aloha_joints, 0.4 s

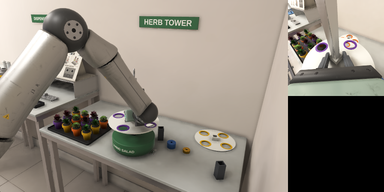R joints 14 37 -9 108 93 57 43, 639 -38 150, 61 62 -50, 71 -71 -1, 42. Torso joints 438. Base. Camera -58 -470 560, 82 45 -35, 49 -87 2
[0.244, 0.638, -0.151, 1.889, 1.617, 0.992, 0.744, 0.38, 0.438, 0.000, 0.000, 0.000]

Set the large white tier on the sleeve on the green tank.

[0.247, 0.646, -0.149, 1.885, 1.616, 0.997, 0.735, 0.49, 0.438, 0.000, 0.000, 0.000]
